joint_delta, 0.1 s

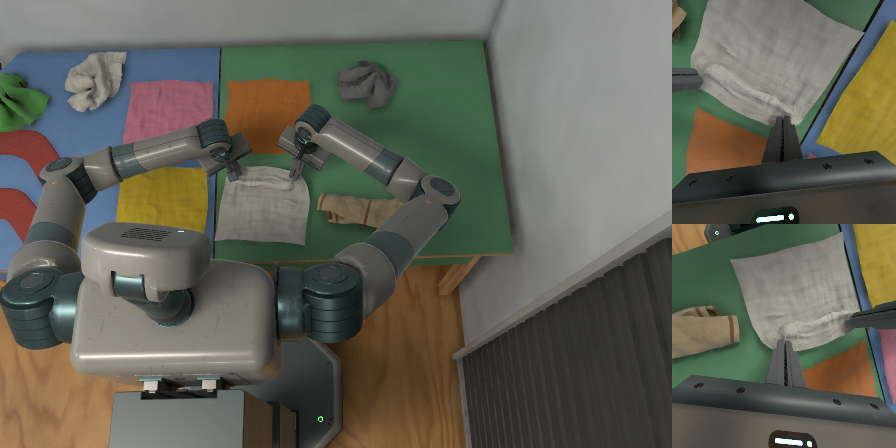R joints 46 37 -66 100 66 -82 -95, 543 -150 886, -6 23 -97, 51 85 17, 2. L joints 53 18 -79 97 50 -87 -74, 557 14 878, 11 -4 -99, -51 85 -10, 2. Torso joints 875. Base. Camera -133 -239 2357, 34 -1 -94, -2 -100 1

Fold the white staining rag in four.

R498509498524483509492498 L506523482567462503490499 B500500500
